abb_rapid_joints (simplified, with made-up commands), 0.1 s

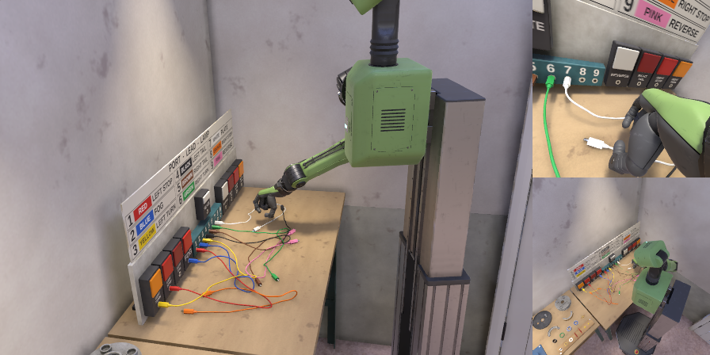R joints -28 44 93 -34 87, 358 -461 48, 26 13 -96, 64 -77 7, 13, tips 17 28 107, 17 67 107, 7 43 74, -10 40 66. Torso joints 872. Base. Camera 346 1152 877, 0 -92 -39, -100 2 -4
MoveAbsJ [-27.6,44.0,93.1,-34.1,87.2], v10, fine, tool0;
g_MoveTo 12.5;
Set_thumb [17.4,27.6,106.6];
Set_index [17.3,66.8,107.4];
Set_middle [6.6,43.4,74.0];
Set_ring [-10.2,40.0,65.8];
Set_torso [871.6];
Set_base [0.0,0.0,0.0];

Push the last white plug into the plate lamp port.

MoveAbsJ [-25.0,40.7,89.2,-32.0,83.5], v200, fine, tool0;
g_MoveTo 12.6;
Set_thumb [16.6,27.7,105.9];
Set_index [17.1,67.2,107.2];
Set_middle [6.6,43.5,74.2];
Set_ring [-10.2,40.2,65.7];
